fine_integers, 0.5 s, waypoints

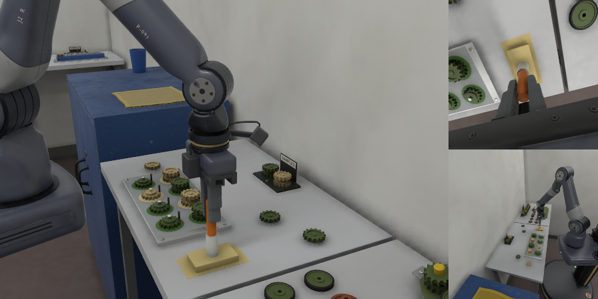R 299 -311 900, 0 0 -100, -26 -96 0, 16. Base. Camera -113 -849 1275, 59 72 -36, 77 -64 -1
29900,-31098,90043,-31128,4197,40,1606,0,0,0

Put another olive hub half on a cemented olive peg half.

29903,-31065,89960,-31129,4199,34,3602,-2,-14,-3
